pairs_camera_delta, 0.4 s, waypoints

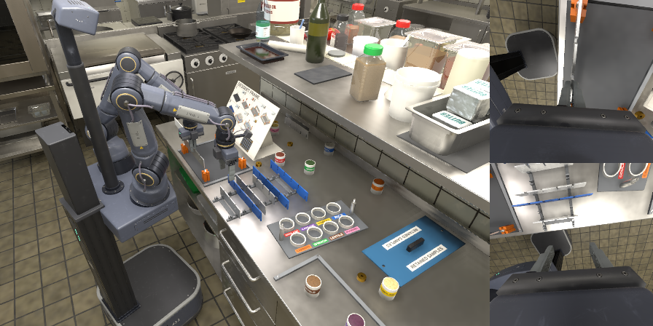R -67 32 1245, 0 80 59, 46 53 -72, 70. L -254 -71 1628, 0 81 59, 86 -30 41, 3. Base. Camera 1009, 0 -81 -59

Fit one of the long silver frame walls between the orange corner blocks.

R: position x=+0 y=+0 z=+0 | L: position x=+0 y=+8 z=+6 grip=-3 | base forward=+0 left=+0 turn_left=+0.0
